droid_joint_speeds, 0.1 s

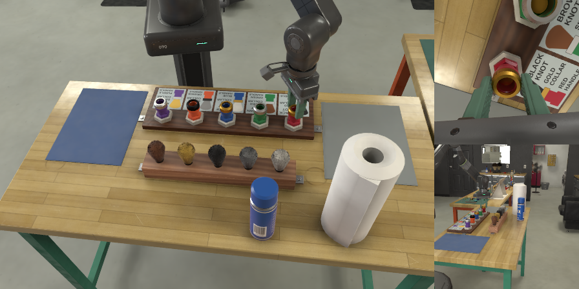R joints -40 53 80 0 46 115, 519 296 849, 0 0 -100, -97 -26 0, 35. Torso joints 482. Camera 1212 88 1566, -64 -1 -77, 6 100 -6

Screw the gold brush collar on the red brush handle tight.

[0.00, -0.01, 0.03, 0.00, -0.04, 1.31, 0.75, 0.000]
